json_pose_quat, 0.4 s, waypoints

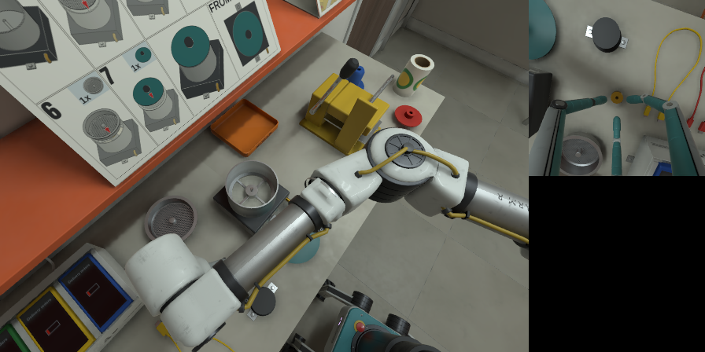R 622 137 74, -1 0 -100, 35 94 -1, 43, tips 0 -28 199, 24 14 199, -24 14 200. Camera 508 110 725, 20 -40 -89, -84 -53 5
{"arm": {"position": [0.622, 0.137, 0.074], "rotation": [0.002, -0.177, -0.984, 0.003], "gripper": 0.043, "thumb": [0.000, -0.028, 0.199], "index": [0.024, 0.014, 0.199], "middle": [-0.024, 0.014, 0.200]}}

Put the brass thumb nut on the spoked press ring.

{"arm": {"position": [0.623, 0.138, 0.017], "rotation": [0.000, -0.175, -0.985, 0.000]}}
